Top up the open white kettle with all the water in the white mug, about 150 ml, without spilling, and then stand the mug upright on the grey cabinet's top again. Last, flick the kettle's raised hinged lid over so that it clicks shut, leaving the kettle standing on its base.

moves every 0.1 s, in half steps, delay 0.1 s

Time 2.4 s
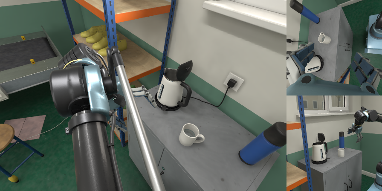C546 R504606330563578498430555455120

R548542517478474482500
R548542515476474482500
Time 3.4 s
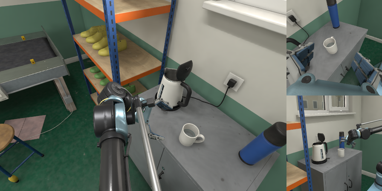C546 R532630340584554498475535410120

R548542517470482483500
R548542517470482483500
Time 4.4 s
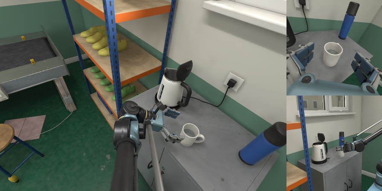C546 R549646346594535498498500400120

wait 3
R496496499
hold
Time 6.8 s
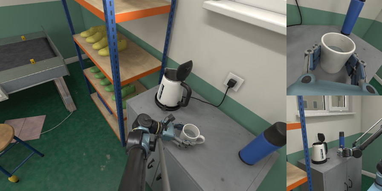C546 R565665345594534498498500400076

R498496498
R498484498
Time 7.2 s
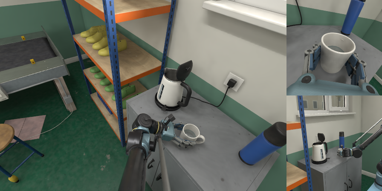C546 R565664346594534498498500400076

R496448499
R496454501
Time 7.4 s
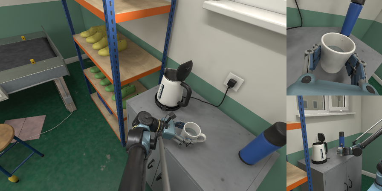C546 R565659345594535498498500400076

R498464498
R498478498
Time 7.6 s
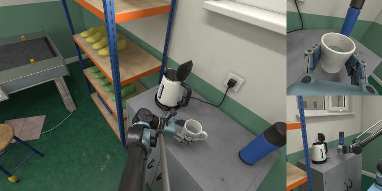C546 R564654346594535498498500400076

hold
hold
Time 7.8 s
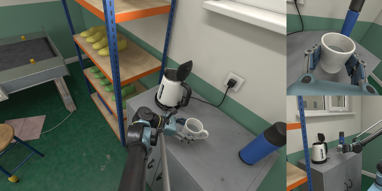C546 R565653346594534498498500400076

hold
R481488510500498500500
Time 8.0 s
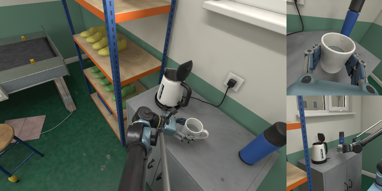C546 R565653345594534498498500400076

R466478523
R448466536500498498500
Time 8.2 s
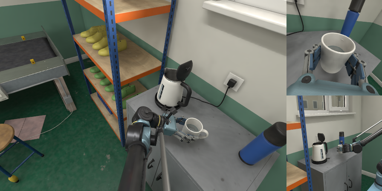C546 R562652347594534499499500400076

R437458546500496498500
R427452554
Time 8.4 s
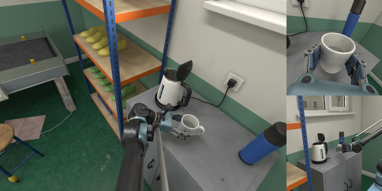C546 R557648351594534499500500400076

R424448561500496500500
R423444565500494500500
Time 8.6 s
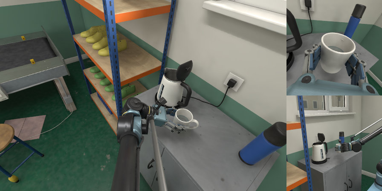C546 R549643357594534501501500400076

R423444565502494500500
R425444569502494498500
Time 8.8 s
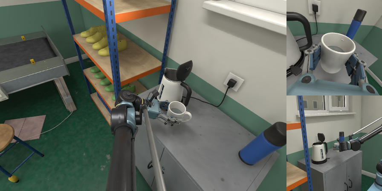C546 R541638364594534503503500400076

R430444572500494498500
R435442575500494500500
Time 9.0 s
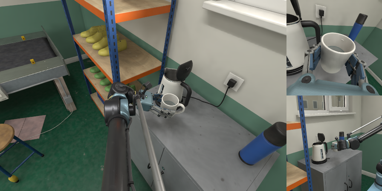C546 R533632371594534505505500400076

R439442577500494500500
R444442582502494500500
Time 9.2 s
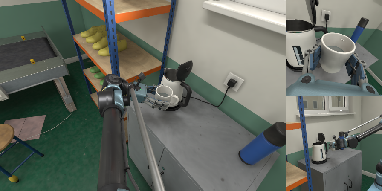C546 R526626379594534507507500400076

R451442586506494499500
R462444593515494503500
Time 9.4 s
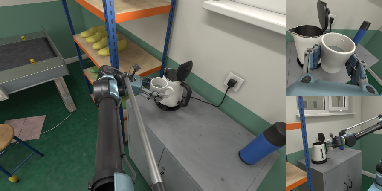C546 R521621388593535509509501400076

R473446595524492508500
R490452598530492511500
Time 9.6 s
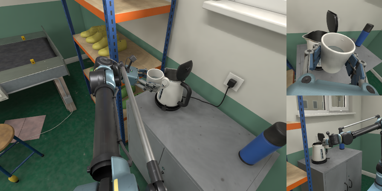C546 R517615397592536513511507401076

R507458594535492512500
R523468589535492514500
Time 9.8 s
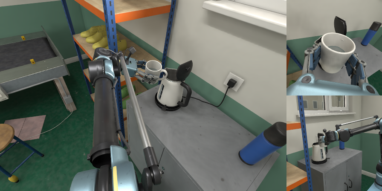C546 R516611408590539519513519403076

R536474583535492514500
R549482578537494513500
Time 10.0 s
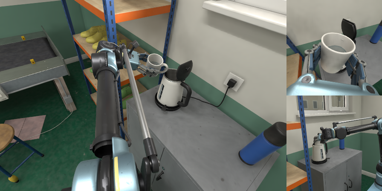C546 R519608417587541526513531406076

R558488573537494513500
R560494562533494512500
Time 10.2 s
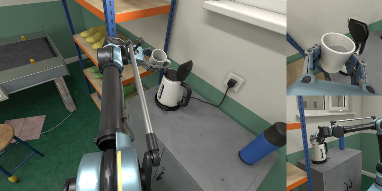C546 R525607426585542533513544411076

R558498550528496511500
R548500538522496508500
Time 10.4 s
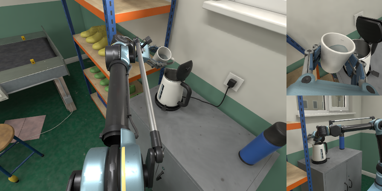C546 R531607432582542539512554417076

R535498526515496505500
R516496511
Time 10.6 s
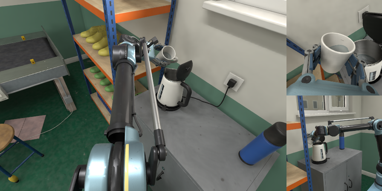C546 R536607436580541543511560421076

R504496501502500502500
hold
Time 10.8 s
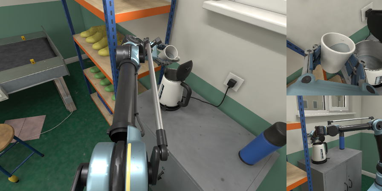C546 R538607437580541544511562422076

hold
hold
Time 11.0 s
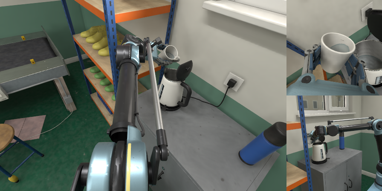C546 R538607437580542544510562422076

hold
hold
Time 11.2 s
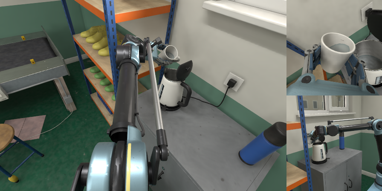C546 R538607437580542544510562422076

hold
R498496498
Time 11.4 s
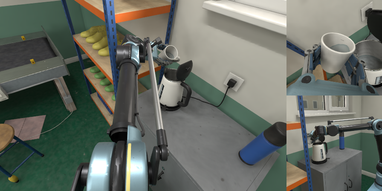C546 R538607437580542544510562422076

hold
R498496498504500499500
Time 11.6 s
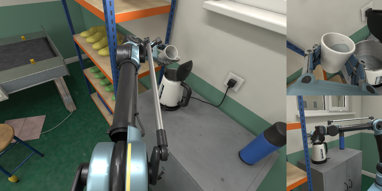C546 R538607437580542544510562422076

R497494496511500504500
R497492494516500507500
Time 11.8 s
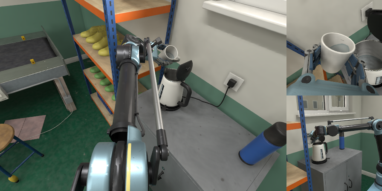C546 R538607437579541545510563423076

R497492493520500510500
R497494493522500510500
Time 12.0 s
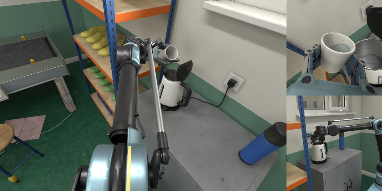C546 R538607437578541547508568427076

R497494493520500510500
R497494494518500509500
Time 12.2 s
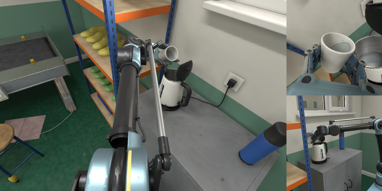C546 R538607436576540551505575433076

R499496496518500507500
R499496494518500507500
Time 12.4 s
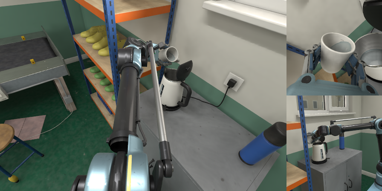C546 R538606436575540553502579438076

R499496494518500507500
R499496494518500509500
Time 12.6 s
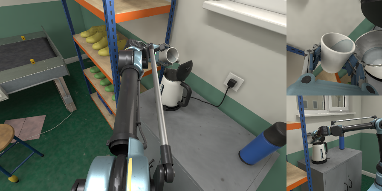C546 R538606436574538556500583444076

R499498496516500509500
R497498494516500507500
